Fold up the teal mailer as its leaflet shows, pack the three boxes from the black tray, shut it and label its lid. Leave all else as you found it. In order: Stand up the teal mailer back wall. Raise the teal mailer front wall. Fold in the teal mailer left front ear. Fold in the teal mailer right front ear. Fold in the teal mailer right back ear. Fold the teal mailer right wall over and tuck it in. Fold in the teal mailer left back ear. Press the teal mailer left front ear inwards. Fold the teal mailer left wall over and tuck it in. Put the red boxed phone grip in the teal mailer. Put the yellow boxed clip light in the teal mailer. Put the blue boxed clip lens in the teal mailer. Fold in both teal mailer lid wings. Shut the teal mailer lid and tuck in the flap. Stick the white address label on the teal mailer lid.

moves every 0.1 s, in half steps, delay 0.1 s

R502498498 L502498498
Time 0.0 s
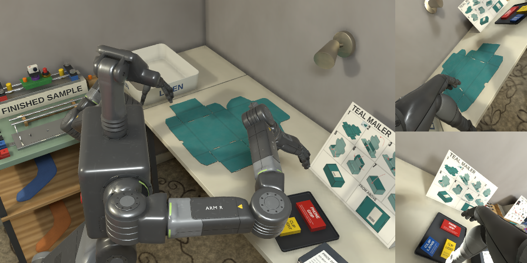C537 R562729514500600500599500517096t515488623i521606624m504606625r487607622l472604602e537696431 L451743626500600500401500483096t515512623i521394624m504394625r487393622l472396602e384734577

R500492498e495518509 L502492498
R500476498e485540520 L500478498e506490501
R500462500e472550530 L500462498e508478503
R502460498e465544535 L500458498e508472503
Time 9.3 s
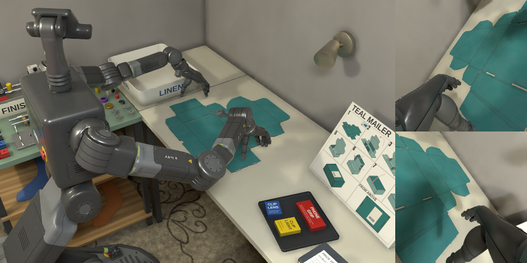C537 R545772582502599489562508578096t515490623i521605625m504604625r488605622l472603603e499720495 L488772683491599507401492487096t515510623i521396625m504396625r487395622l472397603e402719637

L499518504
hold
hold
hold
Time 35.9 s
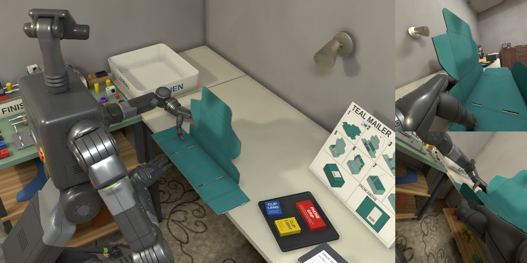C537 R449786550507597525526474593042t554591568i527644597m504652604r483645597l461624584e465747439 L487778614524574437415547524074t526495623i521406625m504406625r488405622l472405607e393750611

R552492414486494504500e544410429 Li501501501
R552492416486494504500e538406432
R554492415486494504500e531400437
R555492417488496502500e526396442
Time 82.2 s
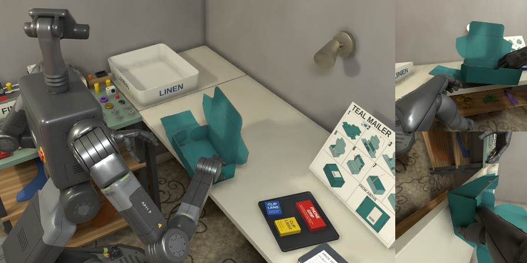C537 R517776550565569530444518581002t519556621i520575625m504570624r488570621l472572609e474745446 L442775587563572470430536438080t515501624i522405626m504406626r488405621l473407608e318743575

R503502504476494485500r500493499l501499500 L485528537471492496500e487480552
R503502504476494485500 L485528535469492496500
R503504504478496485500t505539467r500505501 L485528537469492494500
R503504504480496485500 L485528535469494494500
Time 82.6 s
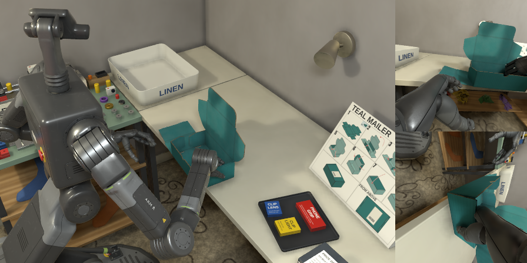C537 R517776550570568522443535574002t519556621i520575625m504570624r487565620l473572609e477745452 L438780593567562460435524428080t515501624i522405626m504406626r488405621l473407608e315740585

R503504504482496486500 L485528535471494494500
R503506504482498488500r500499500 L485528535471494496500
R502506502484498490500r500495499 L485530535471492496500
R502506502487500492500 L485530535469492496500
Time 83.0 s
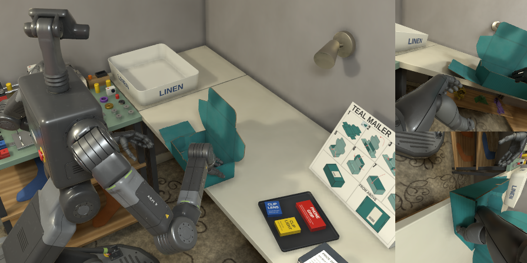C537 R517775551575564517445548568002t521555621i520575624m504568624r487570621l473571609e479745456 L435785600571551451438512422080t515501624i522405626m504406626r488405621l473407608e315735597

R502506500491500495500r500502500 L490522528475494498500
L494512517
hold
Rr500498500 L502500500500500500500
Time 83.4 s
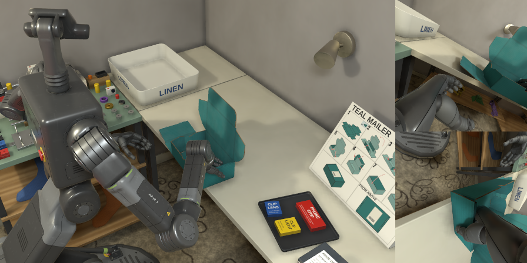C537 R516775551577562514445552565002t522555621i520575624m504568624r487569621l473571609e480744458 L433789605574541447442500419080t515501624i522405626m504406626r488405621l473407608e318731607

Rr501494499
R504508499t502540467r500496499
R504506499r500504501
R502504500
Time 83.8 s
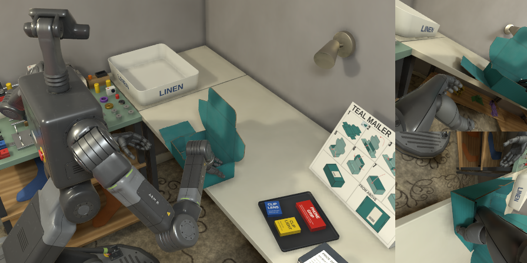C537 R516775551577562514445552565002t522555622i520575624m504568624r488565620l473571609e480744458 L433790605574541447442500419080t515501624i522405626m504406626r488405621l473407608e318731607

R502500500500500500500
R504500497500496500500r500498499
R505500491500492498500t501540467r500495499
R508500487498490498500
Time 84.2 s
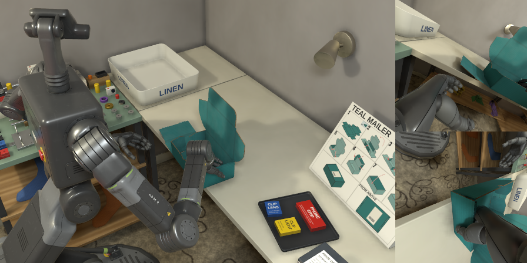C537 R516775551576563516444552565001t522555621i520575624m504568624r488570622l473571609e480744457 L433790605574541447442500419080t515501624i522405626m504406626r488405621l473407608e318731607

R508500487498490498500i500471491r500501500
R507500491m501490496r500505501
R504500497500496500500
Rr500499500
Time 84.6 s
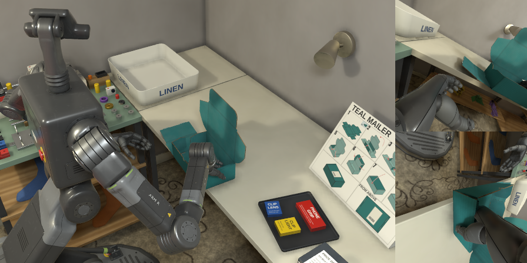C537 R517775549576562520441552561001t522555621i519575624m504567624r488569621l473571609e481742454 L433790605574541447442500419080t515501624i522405626m504406626r488405621l473407608e318731607

Rt500539468r500494499
R502500500500500498500
Rr500503500
hold
